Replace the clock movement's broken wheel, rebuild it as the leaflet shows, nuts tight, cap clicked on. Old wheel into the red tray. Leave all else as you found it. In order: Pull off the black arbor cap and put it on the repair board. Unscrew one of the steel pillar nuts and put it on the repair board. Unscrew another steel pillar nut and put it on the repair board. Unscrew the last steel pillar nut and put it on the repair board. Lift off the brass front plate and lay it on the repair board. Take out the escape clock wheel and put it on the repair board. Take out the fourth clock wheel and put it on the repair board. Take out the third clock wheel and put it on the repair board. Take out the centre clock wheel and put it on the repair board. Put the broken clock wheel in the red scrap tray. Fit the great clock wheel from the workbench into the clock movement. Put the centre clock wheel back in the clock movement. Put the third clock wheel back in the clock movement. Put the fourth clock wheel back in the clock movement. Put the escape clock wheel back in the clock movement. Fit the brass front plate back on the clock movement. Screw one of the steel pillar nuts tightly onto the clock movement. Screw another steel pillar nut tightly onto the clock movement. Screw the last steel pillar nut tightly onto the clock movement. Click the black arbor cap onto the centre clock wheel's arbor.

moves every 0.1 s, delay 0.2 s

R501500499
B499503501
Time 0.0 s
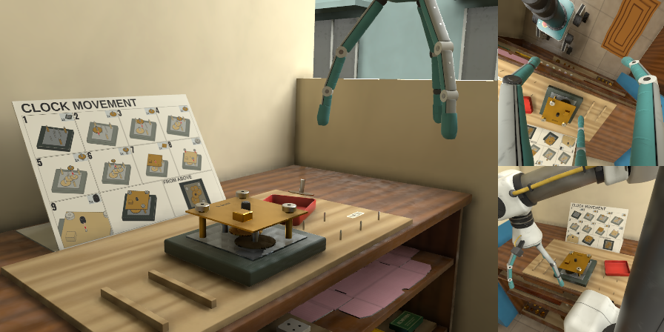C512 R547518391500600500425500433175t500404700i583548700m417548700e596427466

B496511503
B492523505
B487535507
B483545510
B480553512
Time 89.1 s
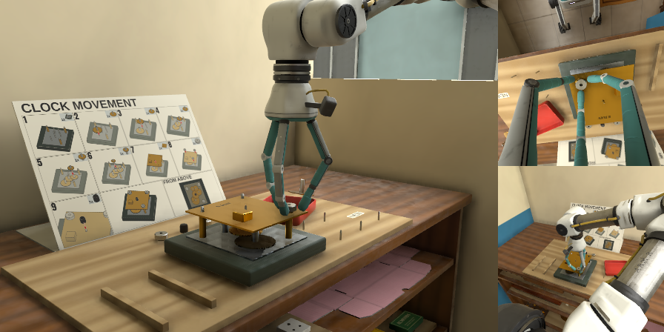C512 R517558436500600500400500508031t500478700i519511700m481511700e593453474

R501499499500574500500
R500499499500574500500
R500499499500573500500e499480486
R500499499500573500500
R500499499501570500500
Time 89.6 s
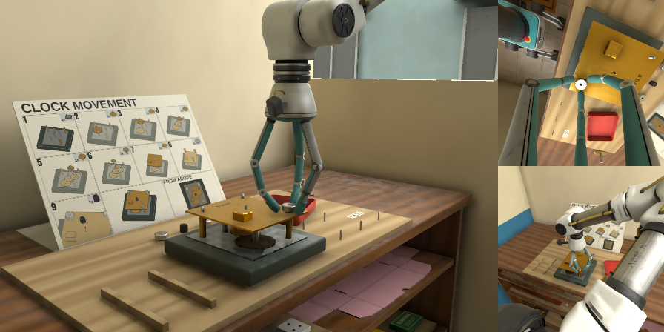C512 R517558436500600500456500590031t500478700i519511700m481511700e592445469

R500499498501551500500
hold
R500500499500511501500
hold
R500499499
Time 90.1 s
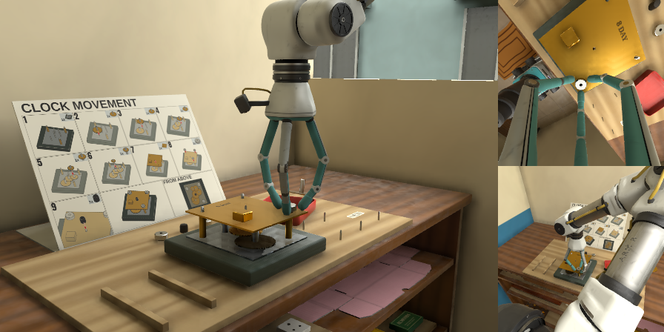C512 R517558436500600500529500596031t500478700i519511700m481511700e591440464

hold
hold
Rt500505500i495497500m505497500
hold
Rt500505500i495497500
Rt500501500i495497500m501500500
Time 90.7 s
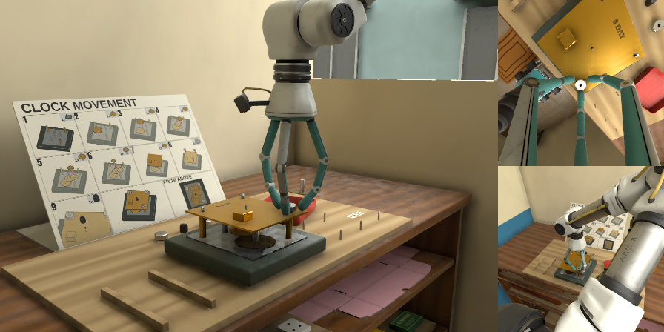C512 R517558436500600500530500595026t500481700i517510700m483510700e592439464

Rt500501499i498499499m502499499
Rt500506498i493496497m507496497
hold
Rm507496498
R501499499500491500500e501502502
R500499499500475500500
R500499499500456500500
R500499499500441500500e504520517
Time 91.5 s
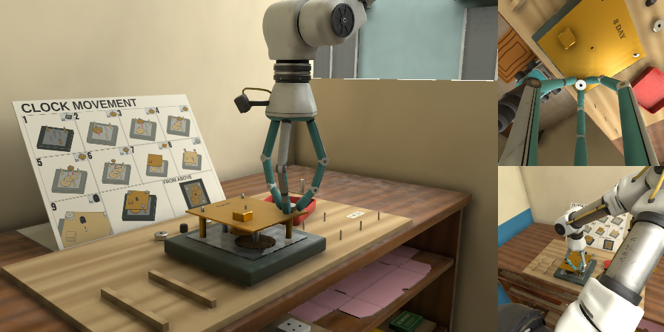C512 R517558436500600500526500597020t500483699i513508700m485508699e592440465

R500499499500433500500
R500499498501429500500i495494498m508499498
R500499498501427500500e503522516
R500499499500426500500i493493497m509498497
R500499499500426500500t500506498i492493496m509497497e503520513
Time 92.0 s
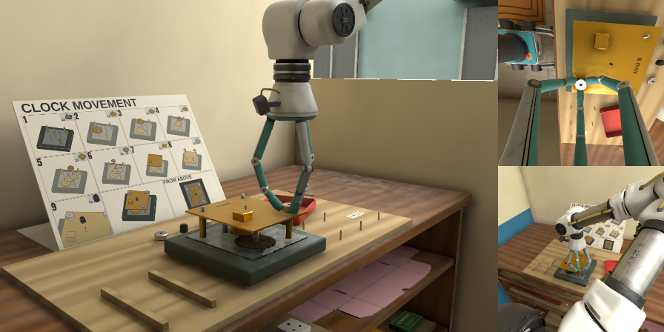C512 R517558436500600500445500584020t500484699i513509700m485508699e593448471

R500500499500426500500t500507498i491493496m510497497
R500499499500427500500e503518511
R500499498500427500500i491494497m509497498
R500499498500427500500e502517509
R500499498500426500500
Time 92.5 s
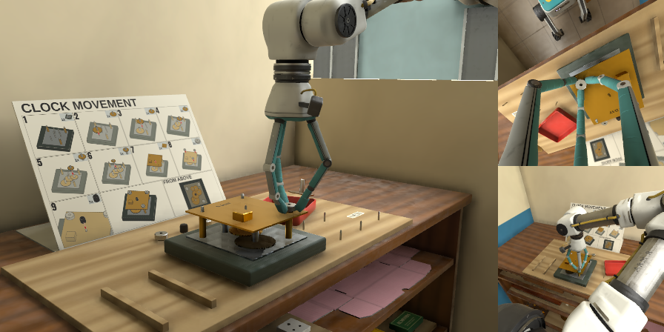C512 R517558436500600500400500496020t500484699i514508699m486508699e594456476

R500499498500426500500e502516508
R500499498501426500500
R500499498501426500500e502514507
R501500499500426500500
R500499499500427500500e501515506
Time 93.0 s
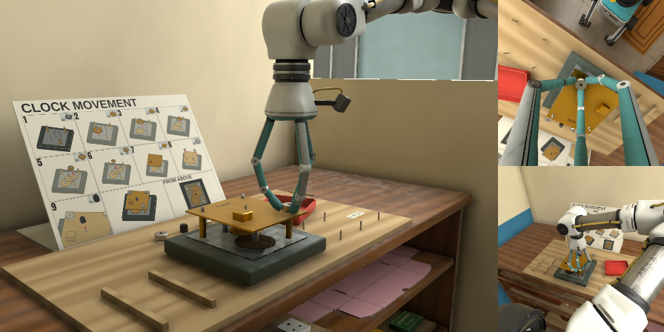C512 R517558436500600500452500412020t500484699i514508700m486508700e594462479

R501499499500427500500e503513506
R500499498500427500500
R500499498500426500500e501513505
R500499499500426500500t500506498i491492496m510497496
R500499499500426500500e502511505
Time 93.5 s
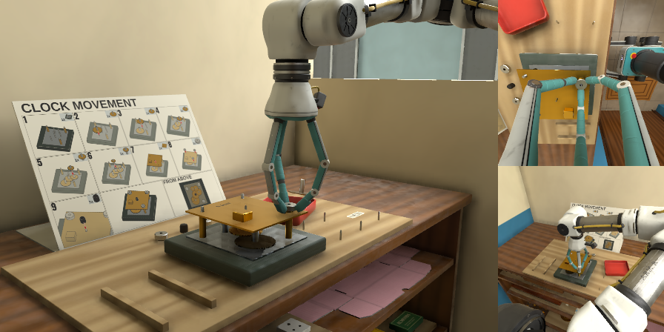C512 R517558436500600500551500414020t500484699i514509700m486508700e595468481

R501499499501426501500
R500499499500426501500e502512504
R500499499500439500500
R500499499500461500500
Rt500505499i493494497m509499498
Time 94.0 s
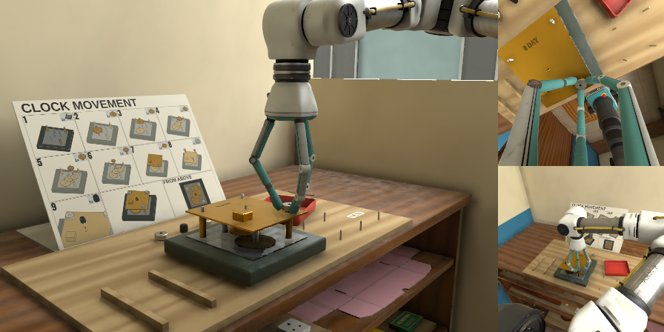C512 R517558436500600500600500500020t500484699i514508699m486508699e595472483

Rt500503499i494494498m508499498
hold
Rt500504499
Rt500503499i495496498m505499498
R500499499500501500500t500501500i498499500m502500500
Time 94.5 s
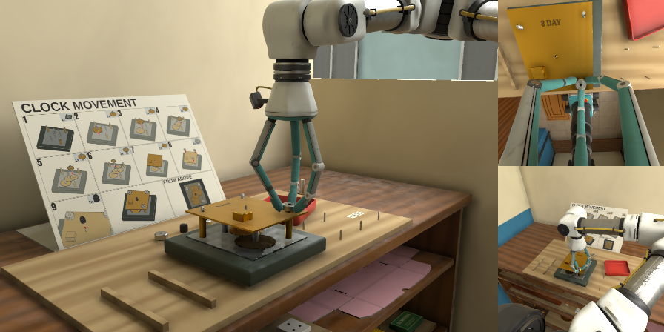C512 R517558436500600500597500524020t500483699i514508700m486509699e595473483

R500499499500502500500t500499500i501500500m499500500
R500499499500504500500i501501500m499501500
R500500499501507500500t500498500i502501500m498501500
R500500498501518500500t500497500i502501500e500496499
R500500498500530500500t500497500i503501500m498501500
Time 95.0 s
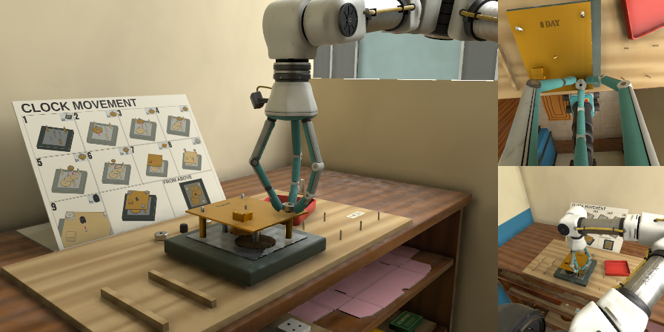C512 R517557436500600500598500520024t500482699i515509700m484510700e595473483

R500499498500547500500i503502500m498501500
R501499499500560500500e501491497
R501499499500569500500
R500499498500572500500t500499500e500488496
R500500498500573500500
